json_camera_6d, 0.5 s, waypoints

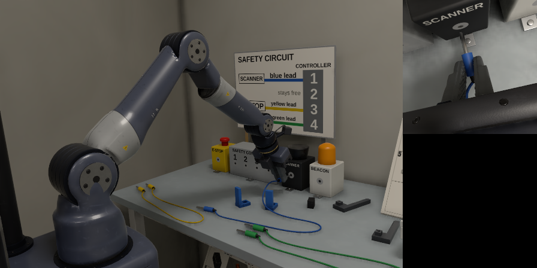R 259 141 1193, 40 77 50, 69 10 -71, 13. Base. Camera 462, -7 -98 -21
{"arm": {"position": [0.259, 0.141, 1.193], "rotation": [0.597, -0.632, 0.494, 0.693, 0.098, -0.714], "gripper": 0.013}, "base": [0.000, 0.000, 0.000]}

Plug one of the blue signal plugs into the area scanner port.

{"arm": {"position": [0.272, 0.138, 1.203], "rotation": [0.610, -0.623, 0.490, 0.688, 0.109, -0.718], "gripper": 0.000}, "base": [0.000, 0.000, 0.000]}
